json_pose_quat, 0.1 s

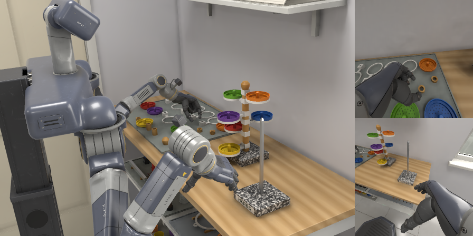R 322 -290 1072, -13 47 -87, 99 12 -9, 96, tips 15 -12 123, 21 106 124, 4 106 125, -13 107 122, -28 104 102. L 580 481 931, 19 -43 -88, -91 -42 1, 21, tips 15 -21 124, 15 -72 125, 6 -43 75, -10 -40 66, -21 -39 59. Base. Camera -11 -1150 1631, 27 89 -37, 94 -32 -7
{"right": {"position": [0.322, -0.290, 1.072], "rotation": [0.215, -0.650, -0.716, -0.136], "gripper": 0.096, "thumb": [0.015, -0.012, 0.123], "index": [0.021, 0.106, 0.124], "middle": [0.004, 0.106, 0.125], "ring": [-0.013, 0.107, 0.122], "little": [-0.028, 0.104, 0.102]}, "left": {"position": [0.580, 0.481, 0.931], "rotation": [0.135, 0.816, -0.523, 0.204], "gripper": 0.021, "thumb": [0.015, -0.021, 0.124], "index": [0.015, -0.072, 0.125], "middle": [0.006, -0.043, 0.075], "ring": [-0.010, -0.040, 0.066], "little": [-0.021, -0.039, 0.059]}, "base": [0.000, 0.000, 0.000]}

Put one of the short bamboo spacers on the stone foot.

{"right": {"position": [0.322, -0.291, 1.072], "rotation": [0.215, -0.649, -0.717, -0.136]}, "left": {"position": [0.580, 0.485, 0.925], "rotation": [0.133, 0.817, -0.522, 0.203], "thumb": [0.015, -0.022, 0.124]}}
